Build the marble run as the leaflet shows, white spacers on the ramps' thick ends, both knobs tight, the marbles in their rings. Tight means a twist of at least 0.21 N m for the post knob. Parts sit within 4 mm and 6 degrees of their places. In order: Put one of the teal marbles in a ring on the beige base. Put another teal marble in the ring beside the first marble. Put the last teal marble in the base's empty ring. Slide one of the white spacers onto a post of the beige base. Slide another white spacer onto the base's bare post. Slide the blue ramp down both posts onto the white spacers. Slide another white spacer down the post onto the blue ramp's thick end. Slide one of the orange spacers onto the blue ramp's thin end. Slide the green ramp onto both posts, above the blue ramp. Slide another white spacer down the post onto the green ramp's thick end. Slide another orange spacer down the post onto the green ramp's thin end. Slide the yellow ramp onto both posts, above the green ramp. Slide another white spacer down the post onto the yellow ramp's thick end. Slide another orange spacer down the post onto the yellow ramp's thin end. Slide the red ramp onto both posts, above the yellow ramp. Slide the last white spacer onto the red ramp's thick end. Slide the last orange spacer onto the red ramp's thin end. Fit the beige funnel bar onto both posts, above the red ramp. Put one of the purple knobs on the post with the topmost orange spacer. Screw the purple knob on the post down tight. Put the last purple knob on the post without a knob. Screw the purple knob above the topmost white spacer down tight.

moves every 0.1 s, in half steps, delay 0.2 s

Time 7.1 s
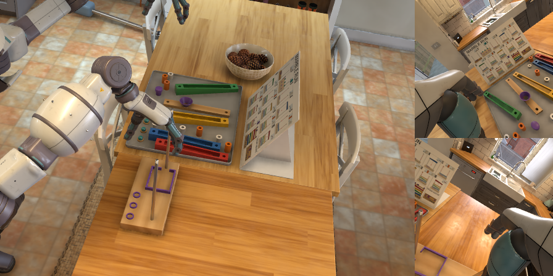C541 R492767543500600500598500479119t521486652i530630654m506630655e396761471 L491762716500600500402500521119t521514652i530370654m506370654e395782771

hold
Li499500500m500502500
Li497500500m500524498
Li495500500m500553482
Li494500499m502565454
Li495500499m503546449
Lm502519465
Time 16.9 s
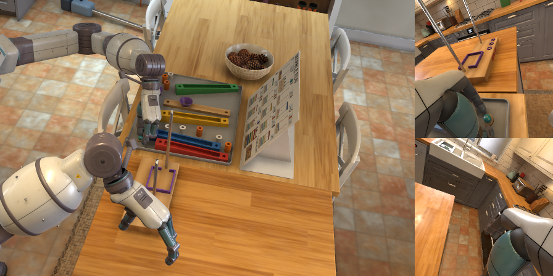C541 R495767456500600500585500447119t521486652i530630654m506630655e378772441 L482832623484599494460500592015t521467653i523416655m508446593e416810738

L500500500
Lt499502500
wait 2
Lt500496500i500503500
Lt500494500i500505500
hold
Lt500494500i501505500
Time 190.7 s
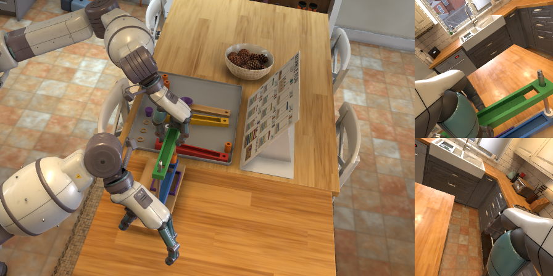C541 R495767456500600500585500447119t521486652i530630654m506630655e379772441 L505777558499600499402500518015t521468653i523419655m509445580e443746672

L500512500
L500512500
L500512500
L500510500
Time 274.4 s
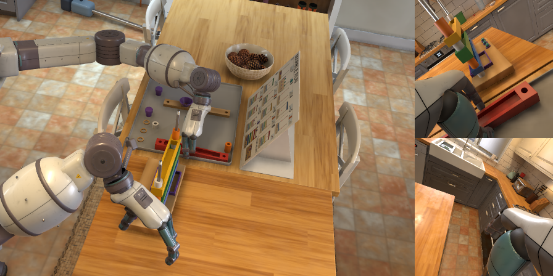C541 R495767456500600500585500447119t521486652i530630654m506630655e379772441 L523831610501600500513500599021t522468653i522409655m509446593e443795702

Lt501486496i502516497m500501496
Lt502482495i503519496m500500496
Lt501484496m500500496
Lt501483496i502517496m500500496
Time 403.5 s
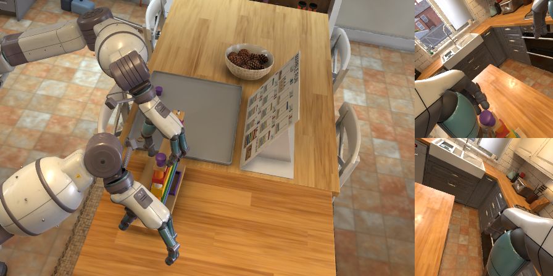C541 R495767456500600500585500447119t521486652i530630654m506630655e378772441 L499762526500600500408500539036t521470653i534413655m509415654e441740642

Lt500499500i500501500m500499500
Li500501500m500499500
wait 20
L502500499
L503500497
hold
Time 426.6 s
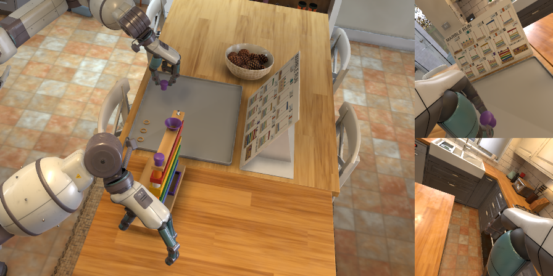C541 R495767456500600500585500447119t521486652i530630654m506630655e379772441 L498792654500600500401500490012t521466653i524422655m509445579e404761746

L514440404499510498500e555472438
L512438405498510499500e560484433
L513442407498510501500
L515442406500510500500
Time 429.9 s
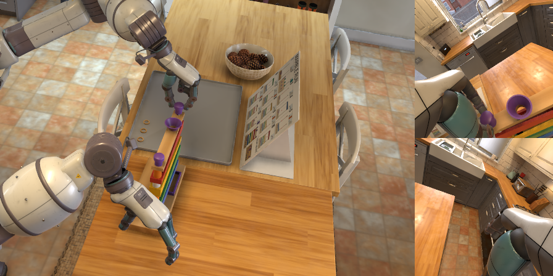C541 R495767456500600500585500447119t521486652i530630654m506630655e379772441 L510761582500600500401500512012t522466653i524422655m509444579e436740687

hold
L500502500
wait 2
Lt500498499i500501499m500500501
Lt500504500i500496500m500500503
Lt500505500i500496500m500500504
hold
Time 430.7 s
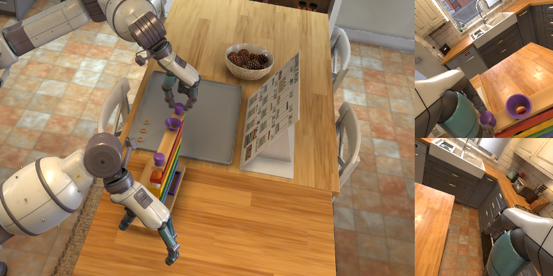C541 R495767456500600500585500447119t521486652i530630654m506630655e379772441 L510761582500600500401500512013t522466653i523421655m509444579e436739687

Lt500502500m500500503
hold
Lt500499500i500501500m500500502
Lt500496500i500504500
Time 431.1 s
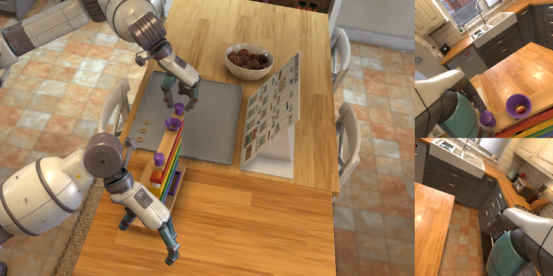C541 R495767456500600500585500447119t521486652i530630654m506630655e379772441 L510762582500600500401500512019t522470653i523417655m509444584e436739687

Lt501492499i501507499m500500501
Lt501491499i501509499m500500501
Lt499493499i501508499
Lt498493499i502507499m500500501
Lt496493499i504507498
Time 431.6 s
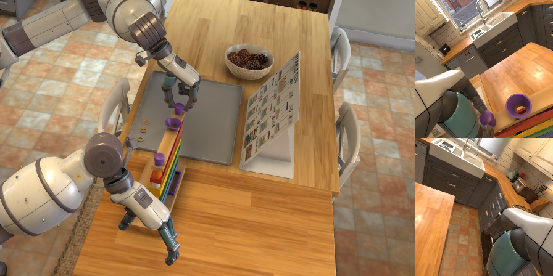C541 R495767456500600500585500447119t521486652i530630654m506630655e379772441 L510761582500600500401500512013t522466653i524421655m509444585e436739687

Lt494492499i505508498m500500501
Lt493491499i506509498
Lt494490499i506510498
Lt495490499i506511498
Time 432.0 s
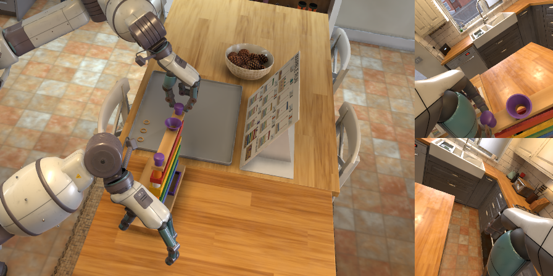C541 R495767456500600500585500447119t521486652i530630654m506630655e379772441 L510761582500600500401500512010t515463653i530422656m509444586e436739687

Lt497490499i504512498
Lt498491500i501512498
Lt496499500i502505499
Lt495502500i503502499
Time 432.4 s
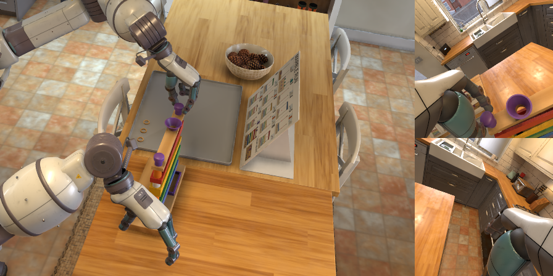C541 R495767456500600500585500447119t521486652i530630654m506630655e379772441 L510761582500600500401500512001t507456653i539426656m509444587e436739687

Lt496504500i503500499
Lt500507500i498497499
Lt509510500i491493499
Lt516510500i485492500
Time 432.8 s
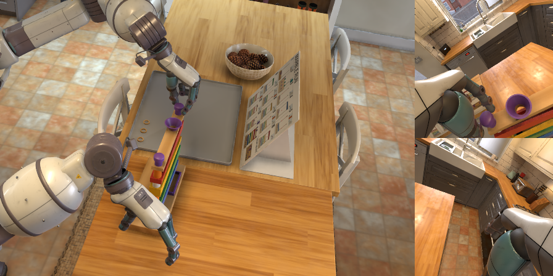C541 R495767456500600500585500447119t521486652i530630654m506630655e379772441 L510762582500600500401500512005t503460653i542425655m509444587e436739687

Lt516507500i485494500
Lt510501500i490500500
Lt504495499i496505499
Lt502492499i500509499
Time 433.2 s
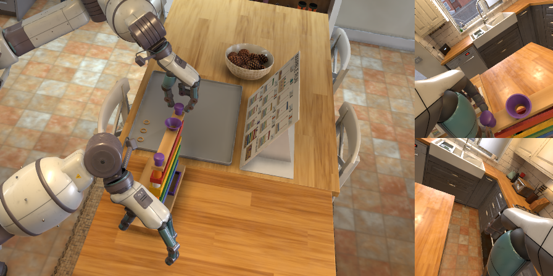C541 R495767456500600500585500447119t521486652i530630654m506630655e379772441 L510761582500600500401500512018t521469654i525417655m509444587e436739687

Lt500492499i501509499
Lt499493499
Lt497493499i503507499
Lt496492499i505508498
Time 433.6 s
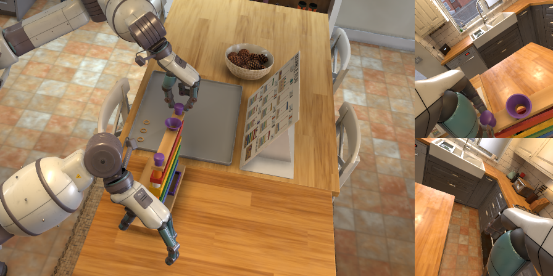C541 R495767456500600500585500447119t521486652i530630654m506630655e379772441 L510761582500600500401500512013t521466654i524421655m509444587e436739687

Lt494491499i506508498
Lt494490499i507510498
Lt494490499i506511498
Lt495490499i504512498
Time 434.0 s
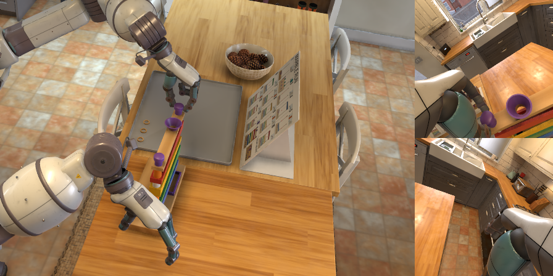C541 R495767456500600500585500447119t521486652i530630654m506630655e379772441 L510761582500600500401500512008t512462654i533423656m509444587e436739687

Lt498491499i502512498
Lt496498500i502506499
Lt496501500i503503499
Lt495503500i503501499
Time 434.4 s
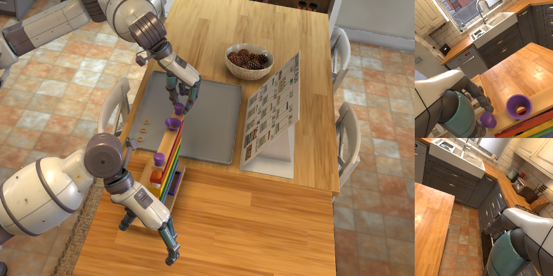C541 R495767456500600500585500447119t521486652i530630654m506630655e379772441 L510761582500600500401500512001t506456653i540426656m509444587e436739687

Lt498505500i500498499
Lt506508500i494494499
Lt514510500i487492500
Lt517508500i484493500
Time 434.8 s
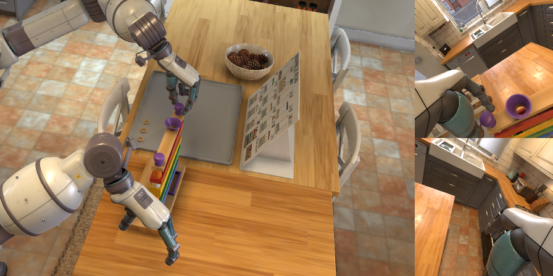C541 R495767456500600500585500447119t521486652i530630654m506630655e379772441 L510762582500600500401500512007t504462653i540424655m509444587e436739687

Lt512504500i488498500
Lt506498500i494503500
Lt503493499i499508499
Lt501491499i500509499
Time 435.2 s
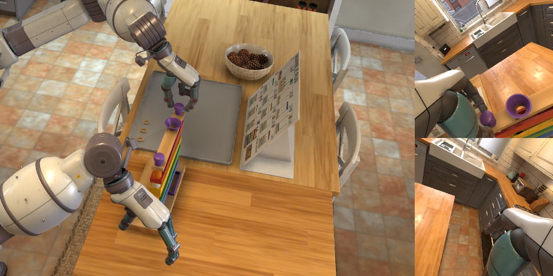C541 R495767456500600500585500447119t521486652i530630654m506630655e379772441 L510761582500600500401500512017t521468653i524419655m509444587e436739687

Lt499493499i501508499
Lt498493499i502507499
Lt496493499i504507498
Lt495492499i506508498
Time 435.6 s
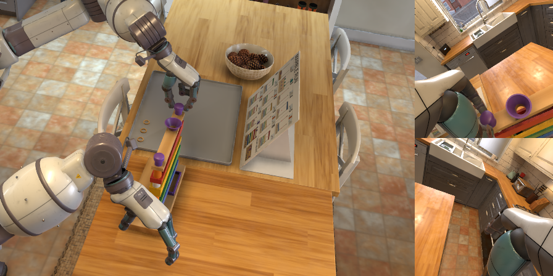C541 R495767456500600500585500447119t521486652i530630654m506630655e379772441 L510761582500600500401500512013t521466654i524421656m509444587e436739687

Lt494491499i507509498
Lt494490499i506510498
Lt495489499i505512498
Lt496490499i503512498
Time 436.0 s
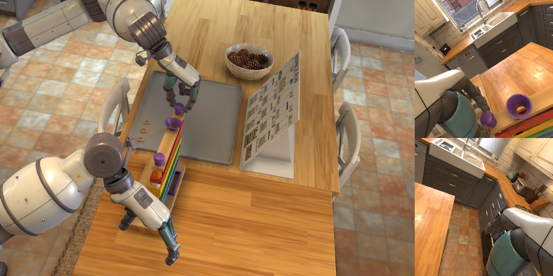C541 R495767456500600500585500447119t521486652i530630654m506630655e379772441 L510761582500600500401500512008t512462654i533422656m509444587e436739687

Li501512498
Lt496500500i502504499
Lt495503500i504501499
Lt496505500i502499499
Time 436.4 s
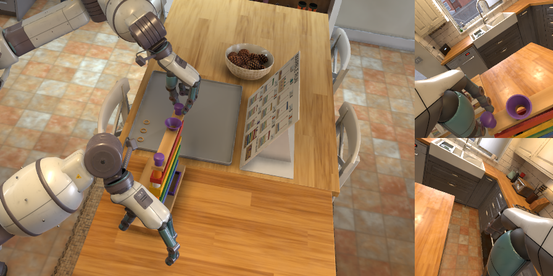C541 R495767456500600500585500447119t521486652i530630654m506630655e379772441 L510761582500600500401500512000t506456653i540427656m509444587e436739687

Lt502507500i497496499
Lt510509500i489493499
Lt516509500i484493500
Lt515506500i486496500
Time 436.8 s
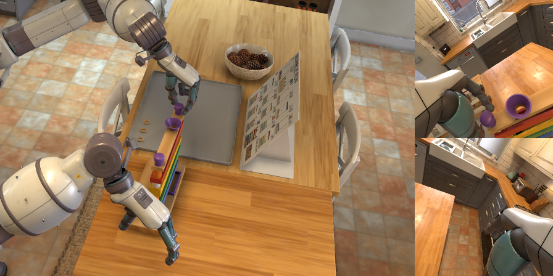C541 R495767456500600500585500447119t521486652i530630654m506630655e379772441 L509761582500600500401500512010t507464653i538422655m509444587e436739687

Lt509500500i492501500
Lt504495499i497506499
Lt502491499i500509499
Lt500492499i501508499
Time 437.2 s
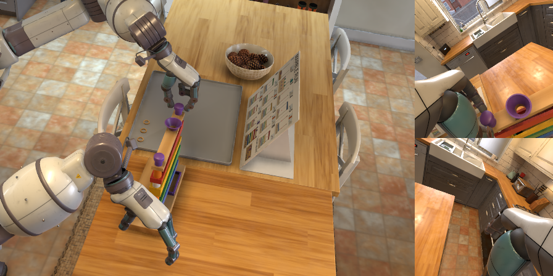C541 R495767456500600500585500447119t521486652i530630654m506630655e379772441 L510761582500600500401500512014t522466653i524421655m509444587e436739687

Lt499493499i502507499
Lt497493499i503507498
Lt495492499i505508498
Lt493491499i506509498
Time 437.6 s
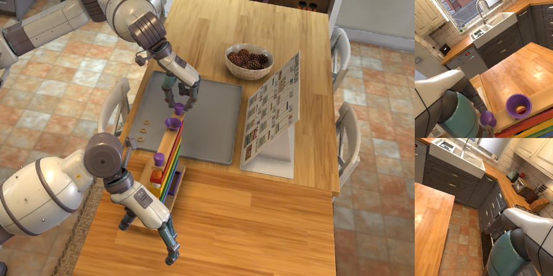C541 R495767456500600500585500447119t521486652i530630654m506630655e379772441 L510761582500600500401500512012t521465653i525421655m509444587e436739687

Lt494490499i507510498
Lt495490499i506511498
Lt496490499i504512498
Lt498491500i502512498
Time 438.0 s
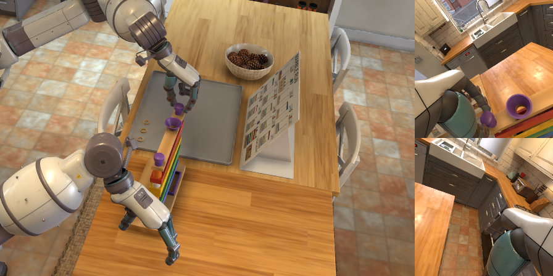C541 R495767456500600500585500447119t521486652i530630654m506630655e379772441 L510761582500600500401500512006t511460653i535423656m509444587e436739687

Lt496498500i502505499
L498502501t495502500i502502499
Lt495504500i502500499
Lt499506500i499498499
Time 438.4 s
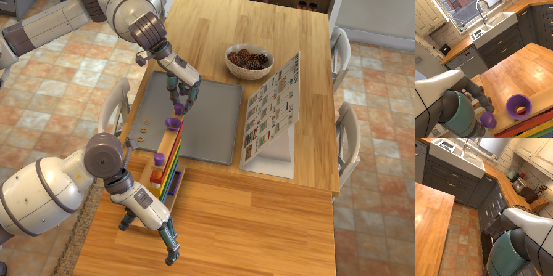C541 R495767456500600500585500447119t521486652i530630654m506630655e379772441 L510761582500600500401500512001t505456653i541427656m509444587e436739687

Lt508509500i493494500
Lt515510500i486492500
Lt516508500i484494500
Lt511502500i489499500
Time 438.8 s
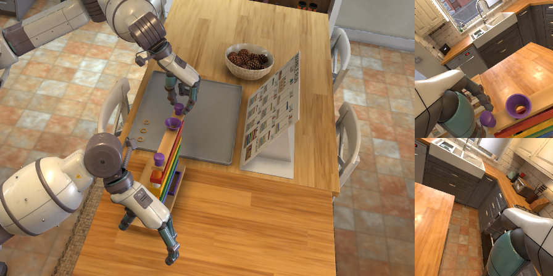C541 R495767456500600500585500447119t521486652i530630654m506630655e379772441 L510762582500600500401500512013t511466654i535420655m509444587e436739687

Lt506496499i496504499
Lt502492499i499508499
Lt501492499i500508499
Lt499493499i501507499
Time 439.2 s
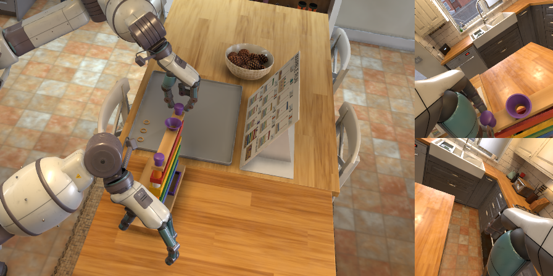C541 R495767456500600500585500447119t521486652i530630654m506630655e379772441 L510762582500600500401500512014t522466653i524421655m509444587e436739687

Lt498493499i503507499
Lt496493499i505508498
Lt494492499i506508498
Lt493491499i506510498
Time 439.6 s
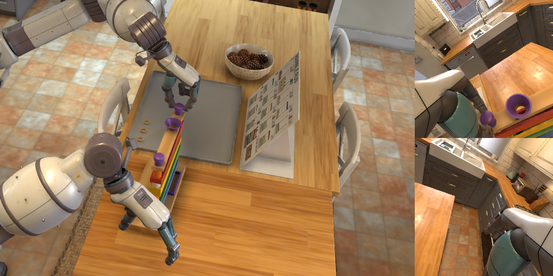C541 R495767456500600500585500447119t521486652i530630654m506630655e379772441 L510761582500600500401500512012t518465654i527421656m509444587e436739687

Lt494490499i506511498
Lt496490499i505512498
Lt497490500i503512498
hold
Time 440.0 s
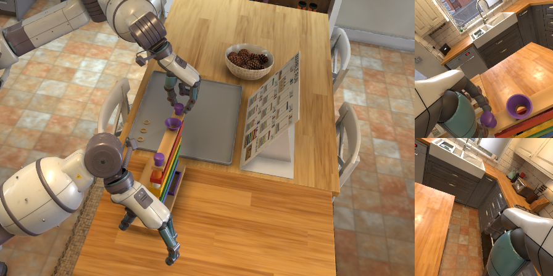C541 R495767456500600500585500447119t521486652i530630654m506630655e379772441 L510761582500600500401500512003t508458653i538425656m509444587e436739687

Lt496500500i502503499
Lt495504500i504500499
Lt497506500i502499499
Lt503509500i495495500
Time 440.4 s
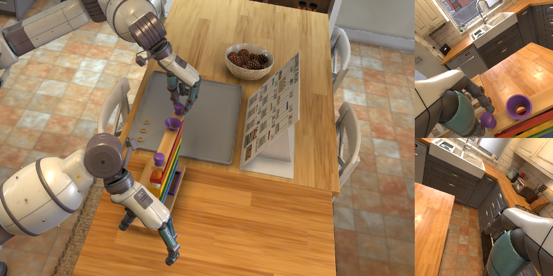C541 R495767456500600500585500447119t521486652i530630654m506630655e379772441 L510762582500600500401500512001t504457654i542427656m509444587e436739687

Lt512510500i488492500
Lt517509500i484493500
Lt514505499i487497499
Lt508499499i493502499
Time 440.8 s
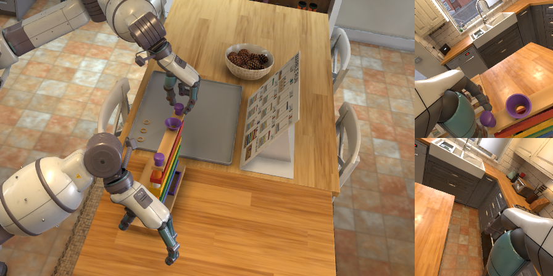C541 R495767456500600500585500447119t521486652i530630654m506630655e379772441 L510762582500600500401500512017t517468654i528418655m509444587e436739687

Lt503494499i498507499
Lt501491499i500509499
Lt499493499
Lt498493499i502507499
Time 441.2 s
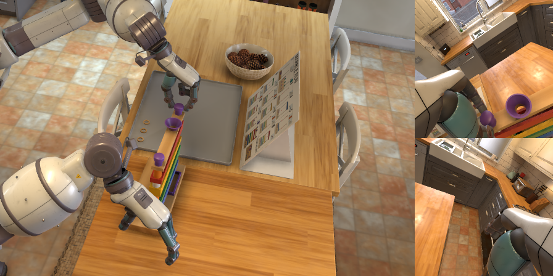C541 R495767456500600500585500447119t521486652i530630654m506630655e379772441 L510762582500600500401500512013t522466653i524421655m509444587e436739687

Lt497493499i504507498
Lt495492499i506508498
Lt493491499i506509498
Lt493490499i506510498
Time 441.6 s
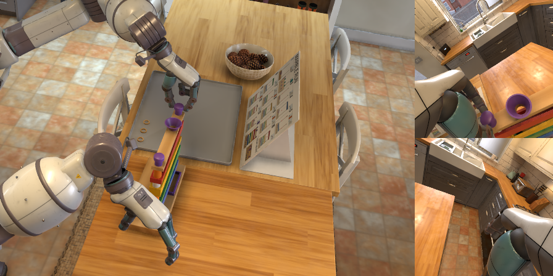C541 R495767456500600500585500447119t521486652i530630654m506630655e379772441 L510761582500600500401500512012t518465653i528421655m509444587e436739687

Lt495490499i505511498
Lt497490499i504512498
Lt498491500
Lt496499500i502505499
